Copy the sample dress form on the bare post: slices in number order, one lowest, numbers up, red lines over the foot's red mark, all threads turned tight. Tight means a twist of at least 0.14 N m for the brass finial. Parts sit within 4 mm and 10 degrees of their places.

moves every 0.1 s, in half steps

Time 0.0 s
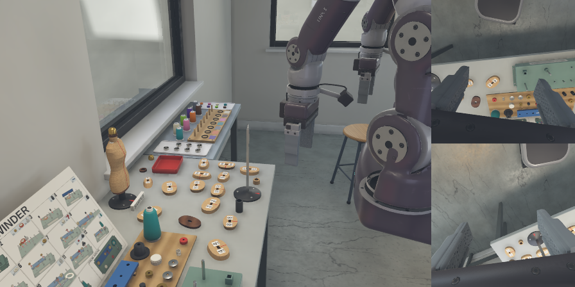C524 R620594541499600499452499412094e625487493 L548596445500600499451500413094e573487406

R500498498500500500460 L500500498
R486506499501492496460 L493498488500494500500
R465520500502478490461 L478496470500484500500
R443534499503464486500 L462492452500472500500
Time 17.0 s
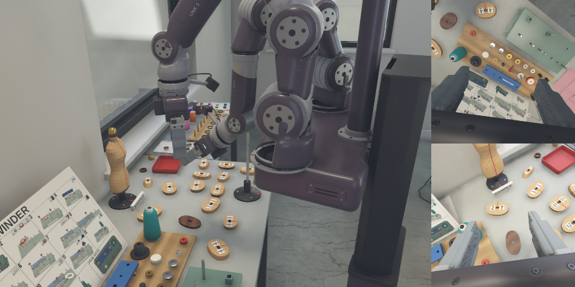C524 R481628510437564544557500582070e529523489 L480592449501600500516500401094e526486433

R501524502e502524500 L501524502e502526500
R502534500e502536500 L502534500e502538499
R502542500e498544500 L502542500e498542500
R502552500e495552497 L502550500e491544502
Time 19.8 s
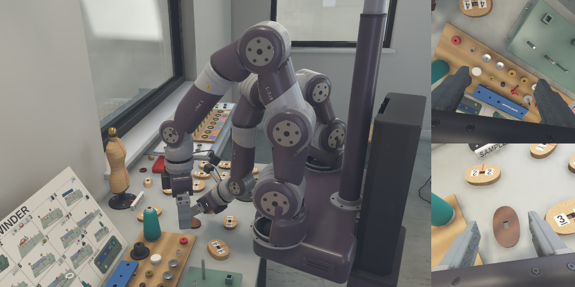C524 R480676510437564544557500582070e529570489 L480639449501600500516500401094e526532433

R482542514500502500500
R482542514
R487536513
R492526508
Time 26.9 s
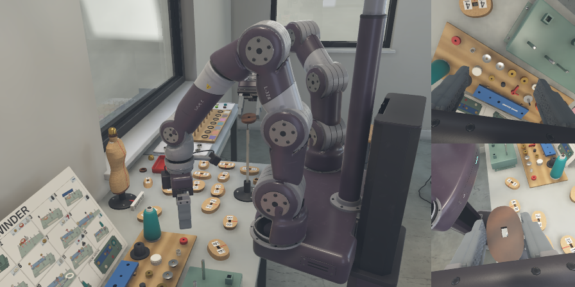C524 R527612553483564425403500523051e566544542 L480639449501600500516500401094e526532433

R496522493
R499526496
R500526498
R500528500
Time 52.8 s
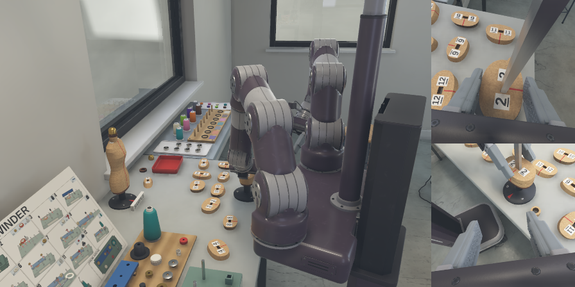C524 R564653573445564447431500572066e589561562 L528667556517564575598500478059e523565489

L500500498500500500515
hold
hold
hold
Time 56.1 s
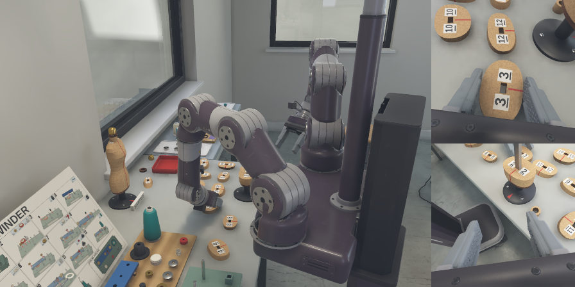C524 R564653573445564447431500572066e589561562 L495686537528565571593500464059e489582482

L500498498500500500490
hold
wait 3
L500470498
L502440499
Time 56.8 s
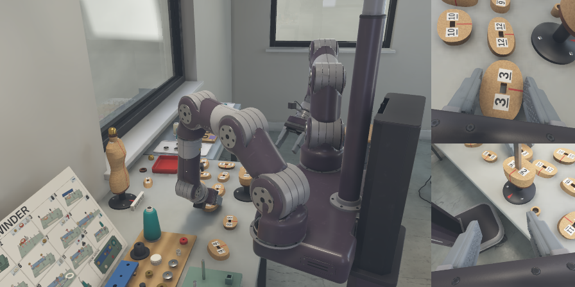C524 R564653573445564447431500572066e589561562 L495682537527565571593500464059e490580482

L506412501
L509394506499498498500
L512380511497496497500
L517376514497496497500
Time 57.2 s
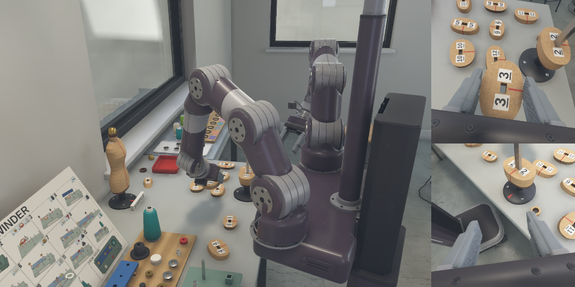C524 R564653573445564447431500572066e589561562 L497659539526566571594499466059e498562475

L521374515499496498500
L523372514500494498500
L526372510500492500500
L529374509502492500500
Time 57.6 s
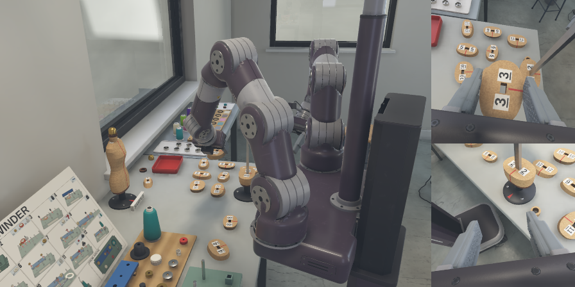C524 R564653573445564447431500572066e589561562 L502633542522566572596499472059e512544464

L529380507502490500500
L527392507502490500500
L524410504504492501500
L518434502504496501500
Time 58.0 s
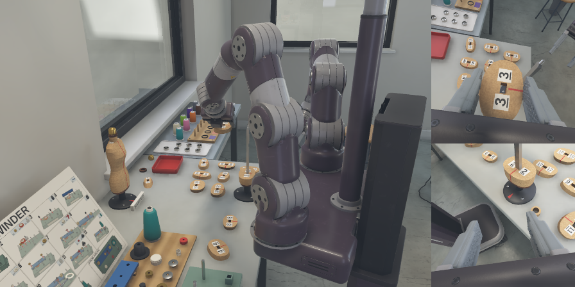C524 R564653573445564447431500572066e589561562 L508612543517565575598500478059e523535451

L508464500
hold
hold
L500498498
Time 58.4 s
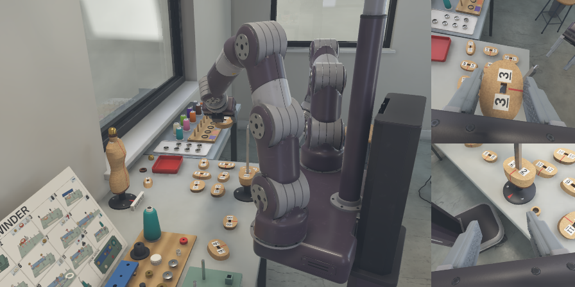C524 R564653573445564447431500572066e589561562 L508609544517564575598500478059e525534449

hold
hold
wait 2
L499500496
hold
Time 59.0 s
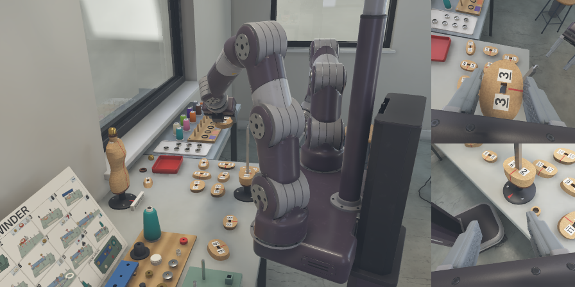C524 R564653573445564447431500572066e589561562 L508609543517564575598500478059e525534449

hold
hold
L523500514
L548504530502498500500
L566506541501498502500
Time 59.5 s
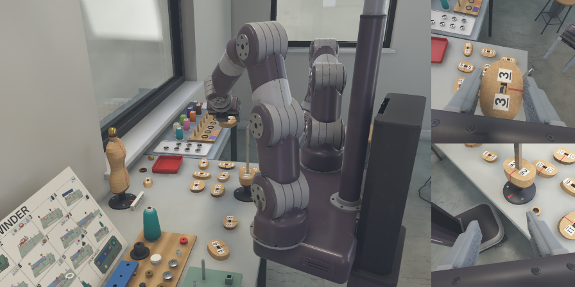C524 R564653573445565447431500572066e589561562 L513610547516564575598500479059e526534450

L570504544
L559502537501500502500
L543500525
L529504515
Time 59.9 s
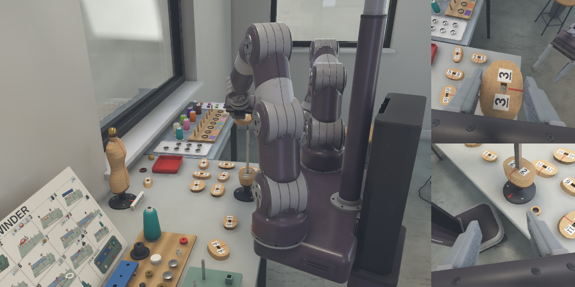C524 R564653573445564447431500572066e589561562 L526611555514564575598502479059e530535455

L518512511
L509520504
L502526500
L500528498
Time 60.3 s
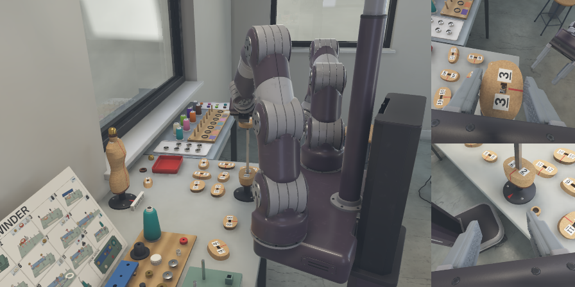C524 R564653573445564447431500572066e589561562 L528616557515564575598502479059e530537458

L499530496
L499534496
L500542498
L500564498
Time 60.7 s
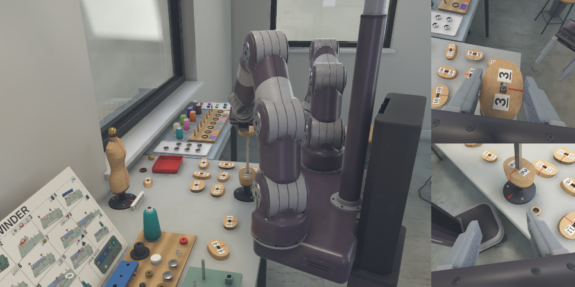C524 R564653573445565447431500572066e589561562 L528624556515564575598502479059e529541462

L501584496
L501600496
L501606496
L501604496
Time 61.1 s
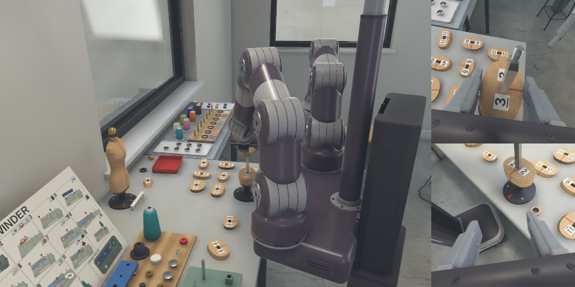C524 R564653573445565447431500572066e589561562 L528644557515564575598502479059e527552471

L501596496e489560553
L501574496
L501552496
L501532496
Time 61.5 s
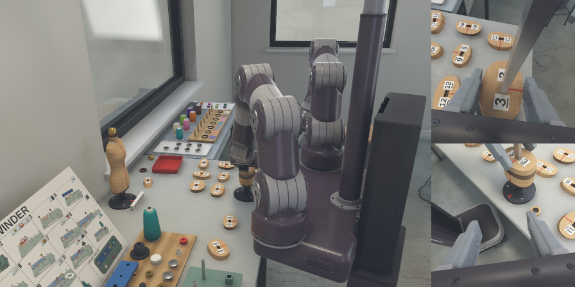C524 R564653573445564447431500572066e589561562 L528661557515564575598502479058e526563480

L501518496
L500508498
hold
hold
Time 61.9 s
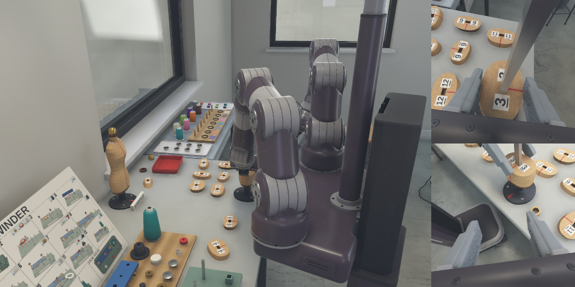C524 R564653573445565447431500572066e589561562 L528663556515564576598502479058e525565481

L500500498500500500515
hold
hold
hold
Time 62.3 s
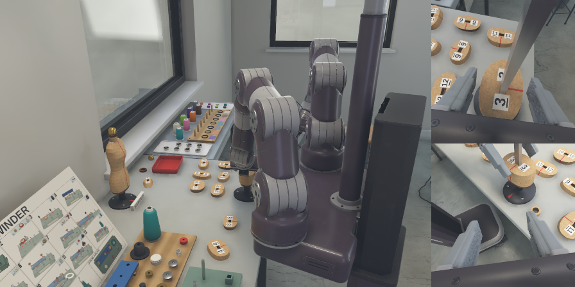C524 R564653573445564447431500572066e589561562 L528664556515564575598502479073e525565481

R495498497500498500511 L499494494
R472498495500492500500 L496478474
R446498493500482500500 L489460452
R416498490501474502500 L473446432500496500500
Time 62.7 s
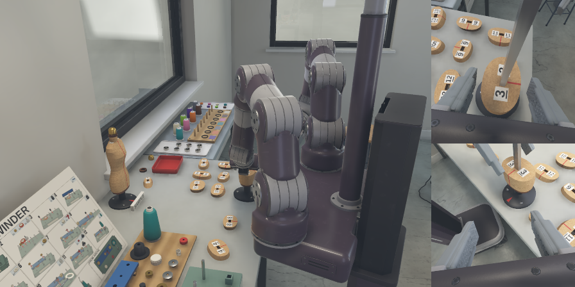C524 R558653573449564443426500567077e585561563 L527659551514564576598502479073e525561477

R395498491501468502500 L454442417500490500500
R382500494503464503500 L424454414499478498500
R378500495505464503500 L400468418497468497500
R374498492505466503500 L387474421496464499500
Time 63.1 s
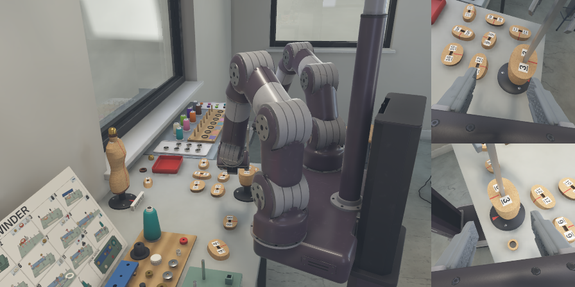C524 R534653572464565433411498546077e567564566 L512650534504564577600501494073e521551461

R376498485505466503500 L386476419498462500500
R383500466505466503500 L387476415498460500500
R392504443503468503500 L389476414498460501500
R411508417501468502500 L390476410500458502500
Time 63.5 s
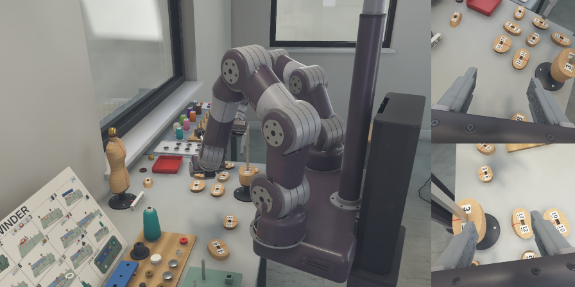C524 R509654566482567428402497521077e548570564 L487645518483565574598500521073e518546450

R430514397498468500500 L393476406500458502500
R454520382497470497500 L393474404500458502500
R473526374497472497500 L394474402499458504500
R490528372496474499500 L401476406499458504500
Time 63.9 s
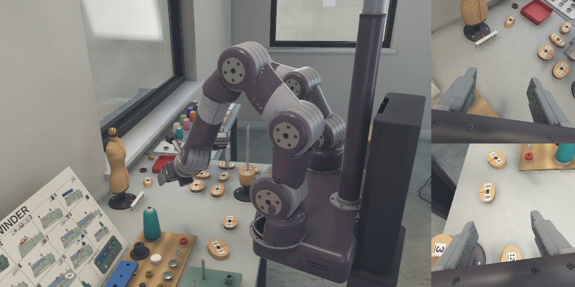C524 R498658542501566425400499497077e534572553 L464640498462564567587501549073e517543441

R500530372496474499500 L412476413499462504500
R506532374499474498500 L429480427499468504500
R506532374499476498500 L448484444498476501500
R508534374498476500500 L471490468498486501500
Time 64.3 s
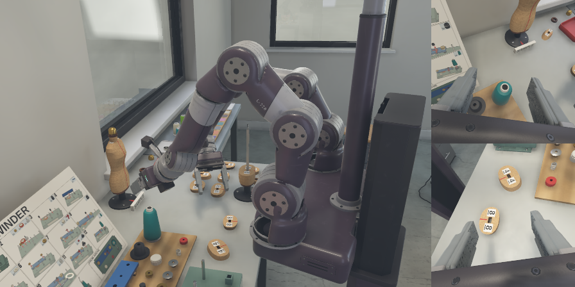C524 R497665515517565426402501478077e526574539 L449636483448564556574502567073e516542437

R507534376498478501500 L491494487
R508530383498480501500
R507526393498482501500
R509522412500484502500
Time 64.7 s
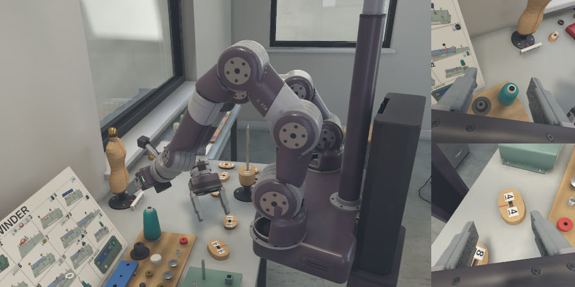C524 R498672490529565429407500463077e519578524 L447636482446564555573503569073e516542437

R508514434500490500500
R506508465498496500500
hold
R502498500500500502500
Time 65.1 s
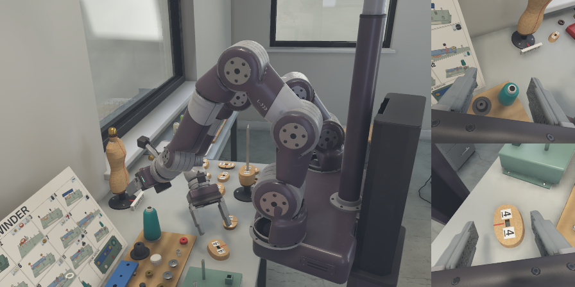C524 R499675481533564431409501458077e518580518 L447636482446564555572503569073e516542437

hold
hold
hold
L504498501
R503500503 L503498503
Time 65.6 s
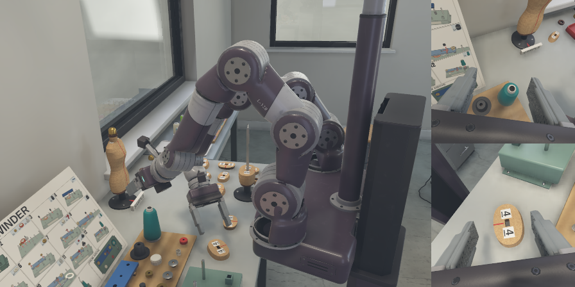C524 R498675481532565431409500458077e518579518 L447636482446564555572503569073e516542437

hold
hold
hold
R503514488
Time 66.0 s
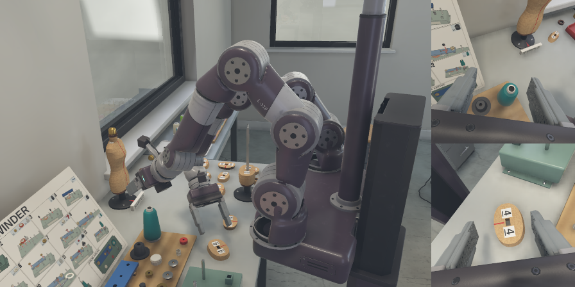C524 R499675481532565431409500458077e518579518 L447636482446564554572503569073e516542437

R504530476498500500500
R507538473
R508540475
R509534481
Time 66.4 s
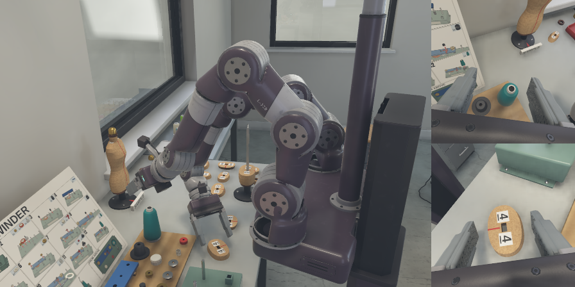C524 R499683476533564430409500458077e516586515 L447636482446564554572503569073e516542437

R509522488
R506514493
R505510495
hold
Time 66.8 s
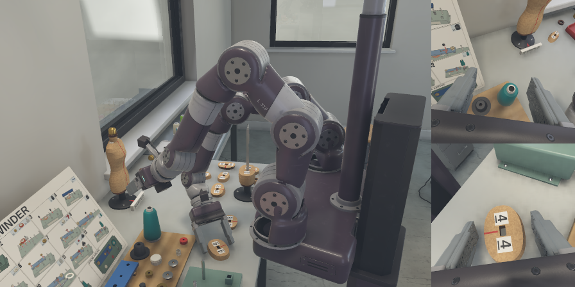C524 R501687474533564430409500458077e515589514 L447636482446564554572503569073e516542437

hold
hold
R502500500500500500460
R502500500500500500460
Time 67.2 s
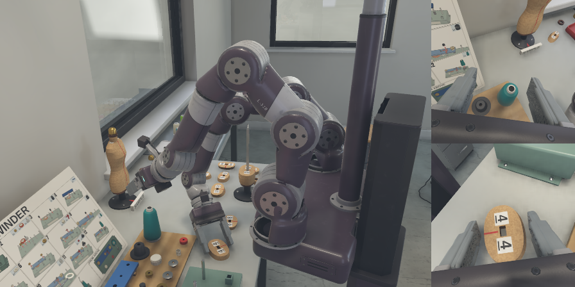C524 R501687474533564430409500458057e515589514 L447636482446564555572503569073e516542437

R502498500500500500460
R502498500500500500490
R502498500500500500490
R502498500500500500490
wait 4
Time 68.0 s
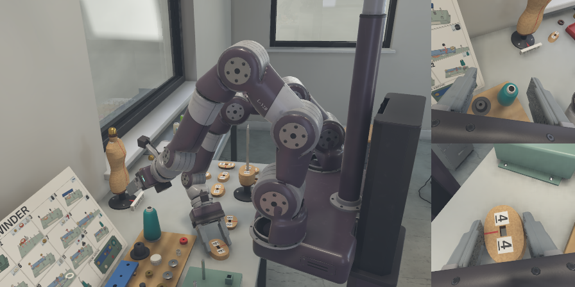C524 R501687474533564430409500458056e515589514 L447636482446564555572503569073e516542437

R502470500
R501440504
R499420531500504500500
R498416561500508500500
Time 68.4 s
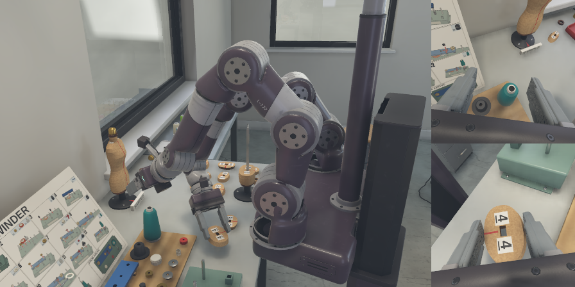C524 R500674478530564430408500460056e518580516 L447636482446564555573503569073e516542437

R497420590498512500500
R497426608499514498500
R497430615499516498500
R498430613500516500500
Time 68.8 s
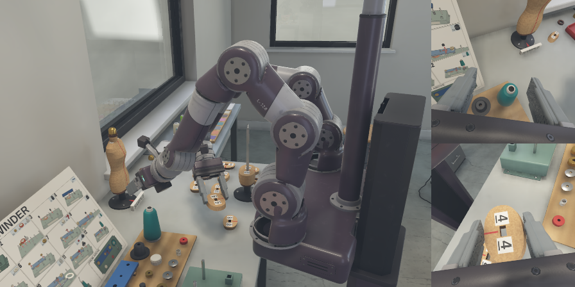C524 R499659501521563426404499472056e526569529 L447636482446564555573503569073e516542437

R500430611500516500500
R504428612502516500500
R506430612502516500500
R508432613502518500500
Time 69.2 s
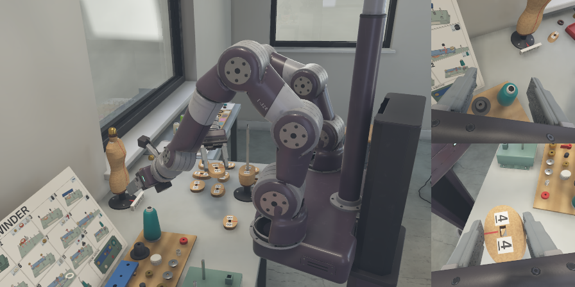C524 R500643525511564424401498484056e536561540 L448636482446564555573503569073e516542437

R510432613502520500500
R510430611502520500500
R515426609501518502500
R524424605501518502500 L502498499
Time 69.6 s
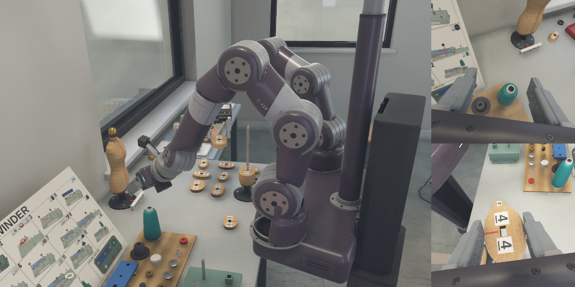C524 R502628549498565424400497499056e544557549 L447636482446564555573503569073e516542437

R540424598501518502500
R557426590502516500500
R579432575500516498500
R595442558500516498500
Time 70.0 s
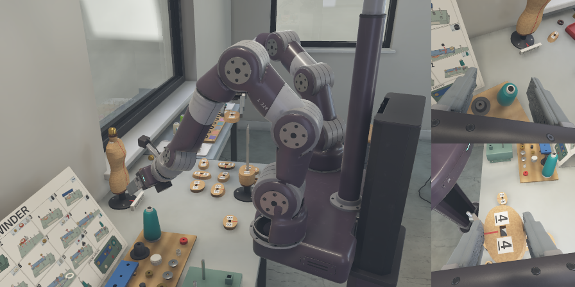C524 R516613567488566425401496512056e555553554 L448636483446564555573503569073e516542437

R609460533499514496500
R611478508498512493500
R593492491496510493500
R567498485497506495500
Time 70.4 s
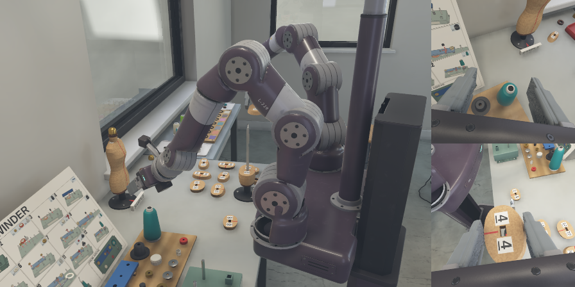C524 R537609568483565426402499522056e567547551 L448635482446564554572503569073e516542437

R538500489
hold
hold
hold
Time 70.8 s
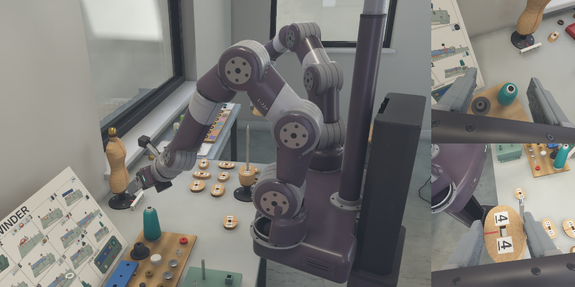C524 R540610567483565426402500522056e569546550 L448636482446564554572503569073e516542437

hold
hold
R501498496
hold
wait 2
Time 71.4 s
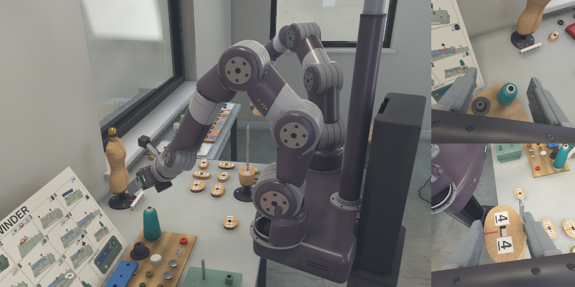C524 R540610567483565426402500522056e569546550 L448636482446564554572503569073e516542437

R485500478
R467502457
R457504447500500500500
R455504446
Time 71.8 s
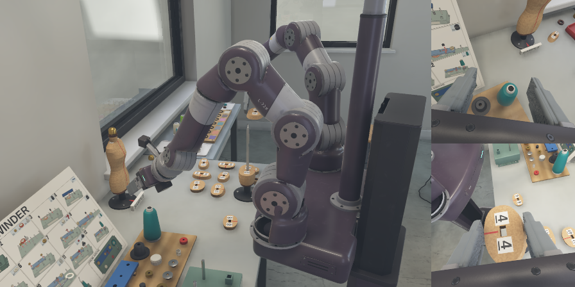C524 R532611558484565425402500522056e567544546 L448636482446564554572503569073e516542437

R463504456
R473502469
R482508479
R491516486
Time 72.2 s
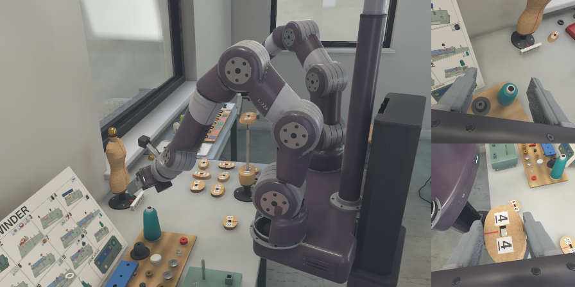C524 R527612553483564425402500522056e566544542 L448636482446564554572503569073e516542437

R496522493
R499524498
R502526499
R502528499
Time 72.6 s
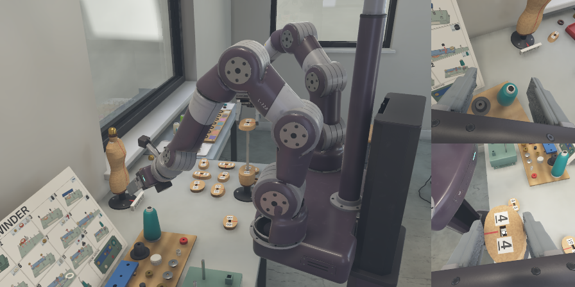C524 R526618552483564425402500522056e565545543 L448636482446564554572503569073e516542437

R502534499500500500500
R502542499
R500560500
R500578500
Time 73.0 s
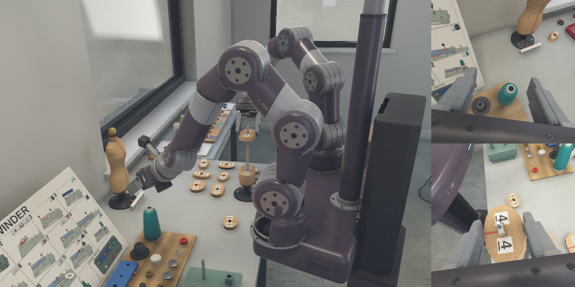C524 R526630552483564425402500522056e562549547 L448636482446564554572503569073e516542437

R500594498
R502600499
R502594500
R500584500
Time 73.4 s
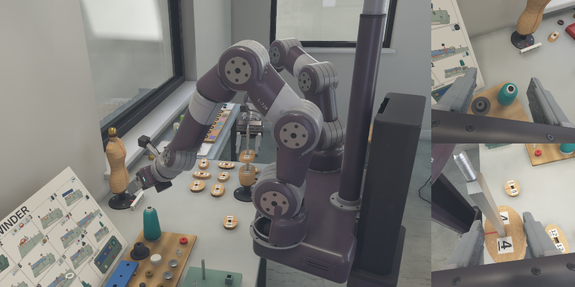C524 R526650552484563424402501522056e558559556 L448636482446564554572503569073e516542437

R500564498
R500544498
R500528498
R500518498
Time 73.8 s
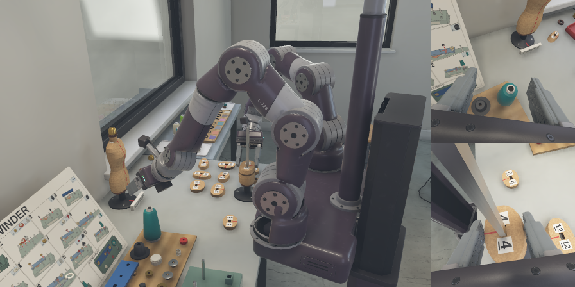C524 R526660552483564425403501522056e555566560 L448636482446564554572503569073e516542437

hold
hold
hold
R502498500500500502515
hold
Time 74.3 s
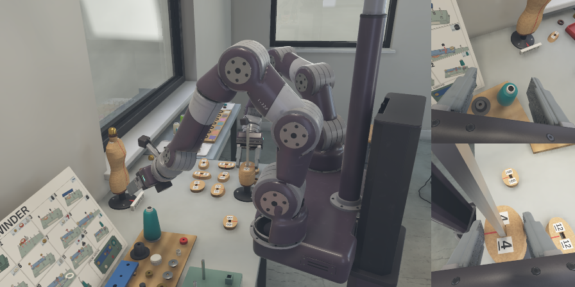C524 R526660552483564425402500522064e555566561 L448636482446564554572503569073e516542437

hold
hold
R504490507
R508472527
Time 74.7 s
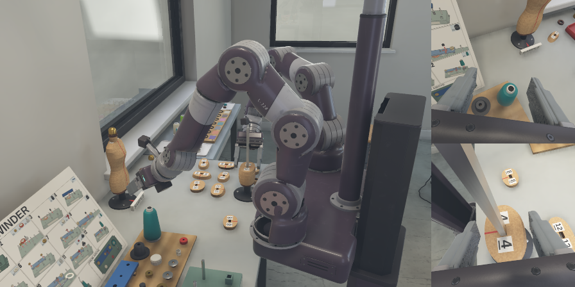C524 R527660553483564425403500522071e556566561 L448636482446564554572503569073e516542437

R504456550500504500500
R498446569500512500500
R476454572501528502496
R444476563502550507500
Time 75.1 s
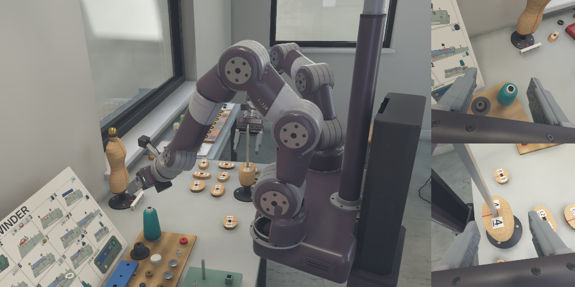C524 R525650566475564428405499532067e559564564 L448636483446564554572503569073e516542437

R422498551502564511500
R417510538502568511500
R421524530502570509500
R428538524500572508500
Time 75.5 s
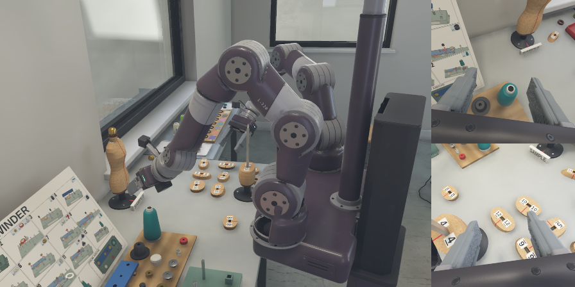C524 R508652576441562449431494572067e560565563 L448636483446564554572503569073e516542437

R437548524499572506500
R446556526498572501500
R454556528498572500500
R458552529497572497500
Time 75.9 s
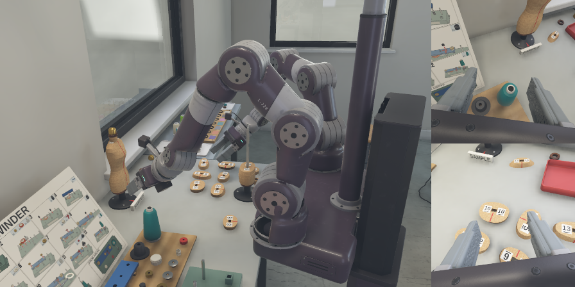C524 R496664582422560483475495597067e557569560 L448636483446564554572503569073e516542437

R464544530495570497500
R472536530495564495500
R481528528497554495500
R489522520497544497500
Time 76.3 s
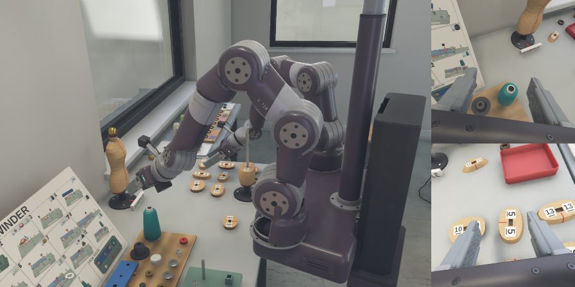C524 R490672589424563516520499598067e551573555 L448636482446564554572503569073e516542437

R495514511497530497500
R499506504
hold
hold
